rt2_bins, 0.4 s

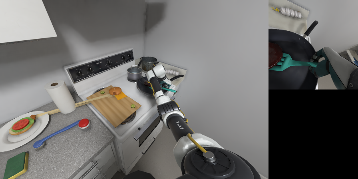R 505 -630 80, 13 5 -99, -26 -96 -8, 8, tips 13 35 123, 23 59 125, 6 58 124, -11 43 56, -22 42 51. Base. Head -33 37. Camera 73 -53 589, 66 -43 -61, -54 -84 1

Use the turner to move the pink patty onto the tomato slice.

0 153 126 124 128 120 124 255 129 129 128 128 128 128 128 128 128 128 128 128 128 128 128 128 128 128 128 128
